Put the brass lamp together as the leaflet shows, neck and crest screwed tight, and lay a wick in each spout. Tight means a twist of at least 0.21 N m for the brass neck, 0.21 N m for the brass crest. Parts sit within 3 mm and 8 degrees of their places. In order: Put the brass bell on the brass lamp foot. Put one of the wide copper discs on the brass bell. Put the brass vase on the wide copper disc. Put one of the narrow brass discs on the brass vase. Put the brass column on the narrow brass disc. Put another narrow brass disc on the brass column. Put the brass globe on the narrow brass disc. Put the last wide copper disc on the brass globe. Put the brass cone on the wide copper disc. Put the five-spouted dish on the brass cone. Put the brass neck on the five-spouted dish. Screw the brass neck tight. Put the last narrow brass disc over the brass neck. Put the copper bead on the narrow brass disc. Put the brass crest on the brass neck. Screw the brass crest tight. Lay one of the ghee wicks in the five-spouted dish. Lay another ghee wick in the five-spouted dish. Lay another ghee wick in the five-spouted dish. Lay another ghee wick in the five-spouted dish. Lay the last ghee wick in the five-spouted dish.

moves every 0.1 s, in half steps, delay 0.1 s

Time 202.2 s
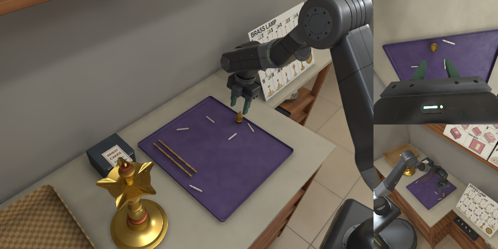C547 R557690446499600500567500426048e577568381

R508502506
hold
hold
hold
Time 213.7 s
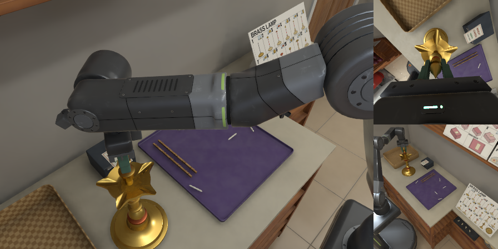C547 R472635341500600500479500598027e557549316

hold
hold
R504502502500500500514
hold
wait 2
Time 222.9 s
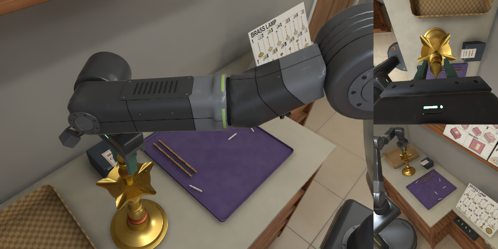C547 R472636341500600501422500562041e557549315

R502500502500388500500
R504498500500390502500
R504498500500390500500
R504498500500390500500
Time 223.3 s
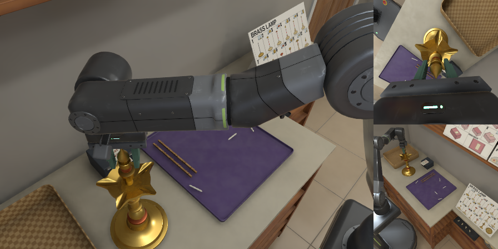C547 R472636341500600500400500495041e557549315

R502498500500388500500
R502498500500388500500
R502498500500390500500
R504498500500390500500
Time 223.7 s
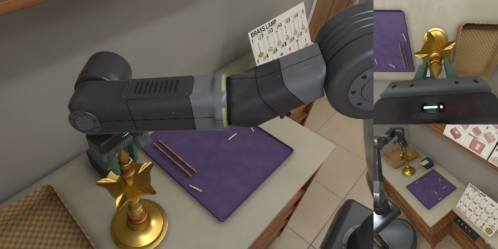C547 R472636341500600500443500418041e557549315

R504498500500390500500
R504498500500388500500
R502498500500388500500
R502498500500390500500
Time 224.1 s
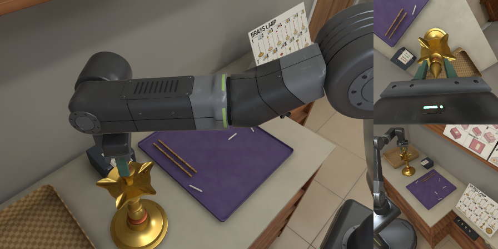C547 R472636341500600500521500402041e557549315

R502498500500390500500
R504498500500390500500
R504498500500388500500
R504498500500388500500
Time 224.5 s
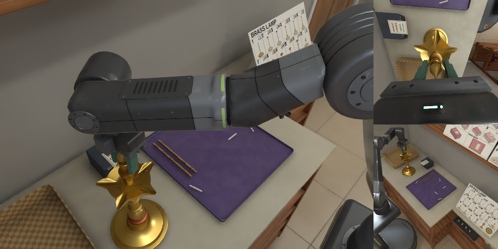C547 R472636341500600500586500448041e557549315

R502498502500390500500
R502498502500390500500
R504498500500388500500
R504498500500388502500
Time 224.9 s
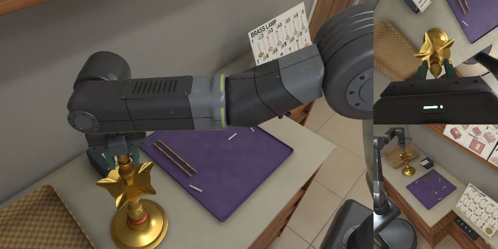C547 R472636341500600500596499527041e557549315

R504498500500390502500
R504498500500402500500
R502498500500420500500
R502498500500446500460
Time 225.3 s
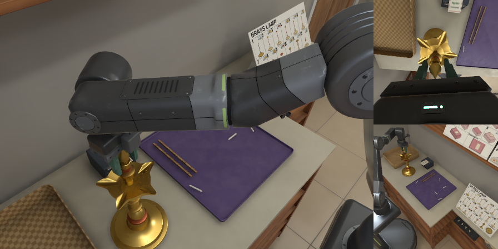C547 R472636341500600500552500586041e557549315

R502498500500476500500
hold
hold
hold
hold
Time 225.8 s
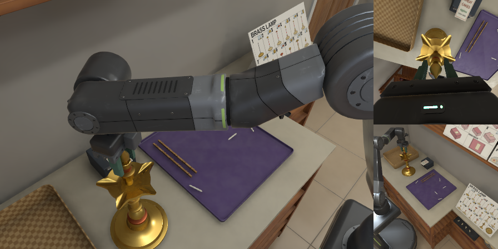C547 R472636341500600500536500593041e557549315

hold
hold
hold
hold
R504498500500512500500
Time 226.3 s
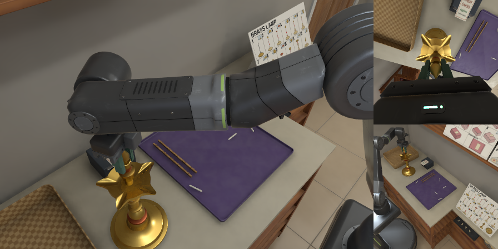C547 R472636341500600500536500593027e557549315

R504498500500536500500
R504498500500566500500
R504498500500592500500
R504498500500606500500
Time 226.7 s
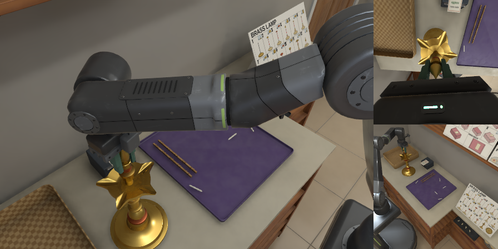C547 R472636341500600500566500575027e557549315

R504498500500610500500
R504498500500610500500
R504498500500610500500
R504498500500612500500
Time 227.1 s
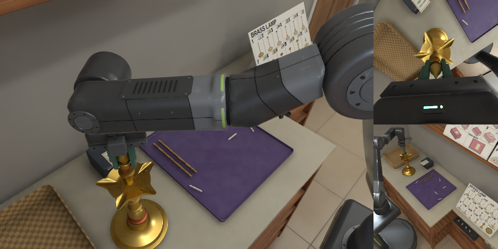C547 R472636341500600500599500515027e557549315

R504498500500612500500
R504498500500610500500
R504498500500610500500
R504498500500612500500
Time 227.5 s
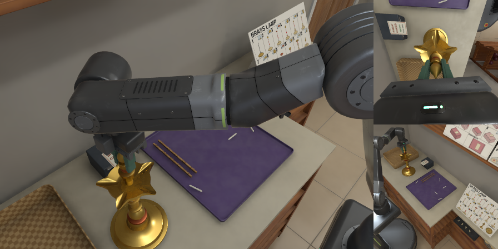C547 R472636341500600500572500430027e557549315

R504498500500612500500
R504498500500610500500
R504498500500610500500
R504498500500612500500
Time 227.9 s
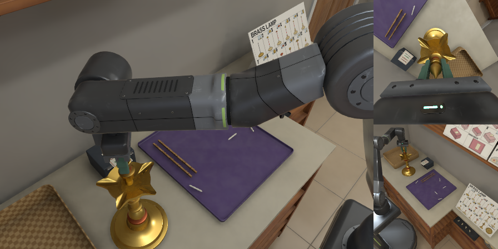C547 R472636341500600500498500400027e557549315

R504498500500612500500
R504498500500610500500
R504498500500610500500
R504498500500612500500
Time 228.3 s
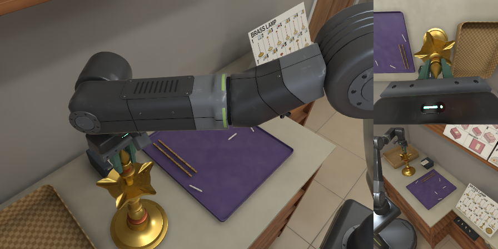C547 R472636341500600500426500433027e557549315

R504498500500612500500
R504498500500610500500
R504498500500610500500
R504498500500612500500
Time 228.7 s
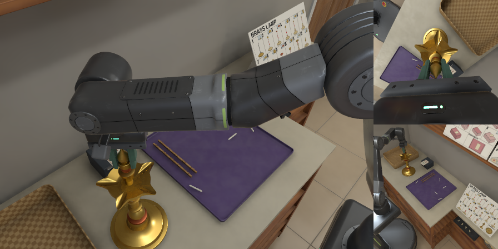C547 R472636341500600500400500508027e557549315

R504498500500612500500
R504498500500610500500
R504498500500610500500
R504498500500600500500
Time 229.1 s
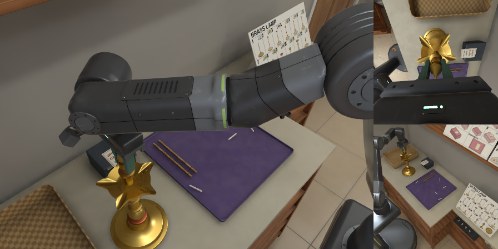C547 R472636341500600500437500578027e557549315

R504498500500582500500
R504498500500554500500
R504498500500524500500
hold
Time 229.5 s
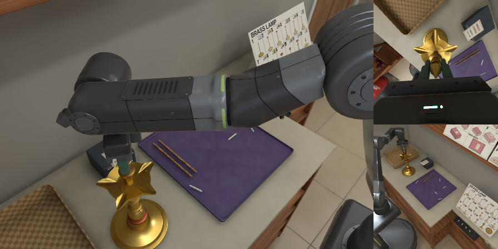C547 R472636341500600500482500598027e557549315

hold
R504498500500500500514
hold
hold
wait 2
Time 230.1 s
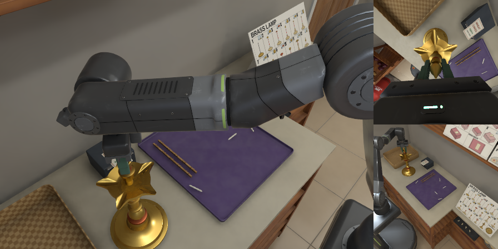C547 R472636341500600500485500599039e557549315

hold
R502500502500494500500
R502498500500474500500
R502498500500450500500
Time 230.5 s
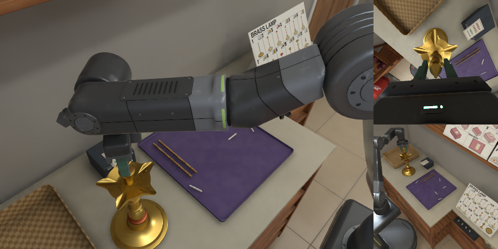C547 R472636341500600500481500598041e557549315

R504498500500422500500
R504498500498400500500
R504498500498390500500
R502498500500388500500
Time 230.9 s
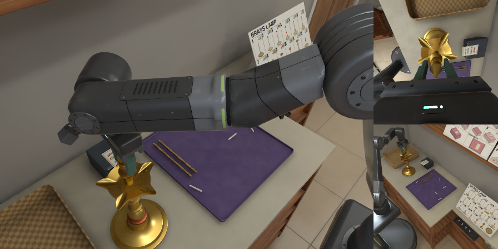C547 R472636341500600500428500570041e557549315

R502498500500390500500
R502498500500390500500
R504498502500390500500
R504498500500388500500
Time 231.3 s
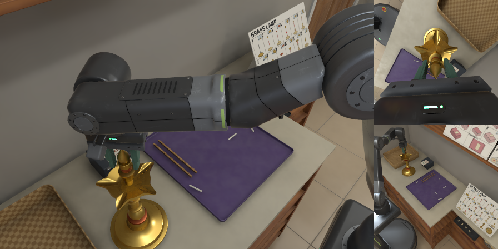C547 R472636341500600500400500496041e556549315

R504498500500388500500
R504498500500390500500
R502498500500390500500
R502498500498388500500
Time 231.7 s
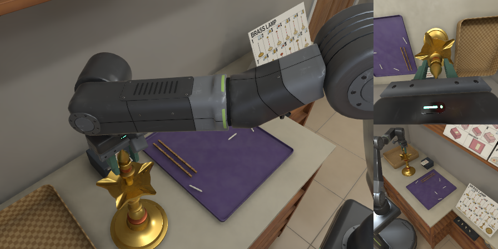C547 R472636341500600500435500424041e557549315

R502498500500388500500
R504498500500390500500
R504498500500390500500
R504498500500390500500
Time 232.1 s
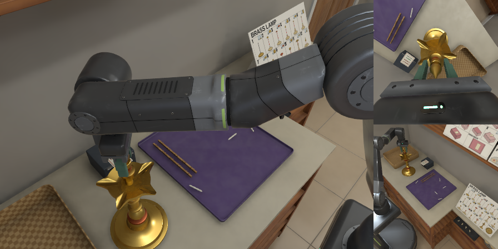C547 R472636341500600500511500401041e557549315

R502498500500388500500
R502498500500388500500
R502498500500390500500
R504498500500390500500
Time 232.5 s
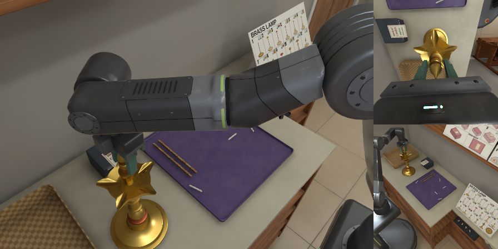C547 R472636341500600500574500432041e557549315

R504498500500388500500
R504498500500388500500
R504498500500390500500
R504498500500390502500
